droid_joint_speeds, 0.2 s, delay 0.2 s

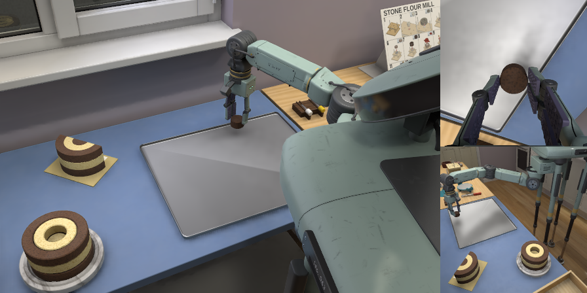R joints 24 101 -88 65 -81 96 -91, 853 104 76, 0 0 -100, 73 68 0, 43. Torso joints 567. Base. Camera -283 361 872, 77 -14 -62, -16 -99 2

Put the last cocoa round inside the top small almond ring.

[0.00, 0.03, 0.04, 0.13, 0.04, 0.02, 0.14, 0.64, 0.000, 0.000, 0.000, 0.00]
